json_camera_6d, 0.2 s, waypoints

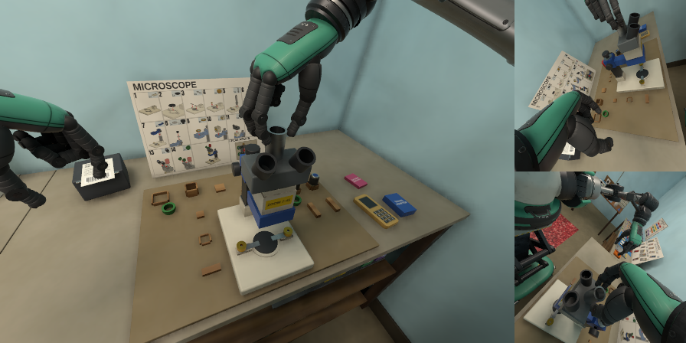R 32 -60 290, -6 77 64, -91 22 -35, 32, tips 15 24 124, 23 71 125, 6 70 125, -10 40 66, -21 39 60. L -248 15 257, -6 79 61, -56 47 -68, 34, tips 15 -13 124, 15 -80 126, 6 -44 74, -10 -40 66, -21 -39 59. Base. Head -14 26. Camera 441, 5 -79 -61
{"right": {"position": [0.032, -0.060, 0.290], "rotation": [0.410, 0.599, -0.688, -0.910, 0.221, -0.350], "gripper": 0.032, "thumb": [0.015, 0.024, 0.124], "index": [0.023, 0.071, 0.125], "middle": [0.006, 0.070, 0.125], "ring": [-0.010, 0.040, 0.066], "little": [-0.021, 0.039, 0.060]}, "left": {"position": [-0.248, 0.015, 0.257], "rotation": [0.824, 0.383, -0.418, -0.564, 0.474, -0.676], "gripper": 0.034, "thumb": [0.015, -0.013, 0.124], "index": [0.015, -0.080, 0.126], "middle": [0.006, -0.044, 0.074], "ring": [-0.010, -0.040, 0.066], "little": [-0.021, -0.039, 0.059]}, "base": [0.000, 0.000, 0.000], "head": [-0.250, 0.452]}

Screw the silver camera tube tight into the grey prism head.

{"right": {"position": [0.030, -0.060, 0.290], "rotation": [0.768, 0.439, -0.466, -0.638, 0.459, -0.618], "gripper": 0.030, "thumb": [0.015, 0.024, 0.124], "index": [0.023, 0.071, 0.125], "middle": [0.006, 0.068, 0.125], "ring": [-0.010, 0.040, 0.066], "little": [-0.021, 0.039, 0.060]}, "left": {"position": [-0.249, 0.014, 0.257], "rotation": [0.824, 0.382, -0.419, -0.564, 0.475, -0.676], "gripper": 0.034, "thumb": [0.015, -0.013, 0.124], "index": [0.015, -0.081, 0.126], "middle": [0.006, -0.044, 0.074], "ring": [-0.010, -0.040, 0.065], "little": [-0.021, -0.039, 0.059]}, "base": [0.000, 0.000, 0.001], "head": [-0.249, 0.453]}
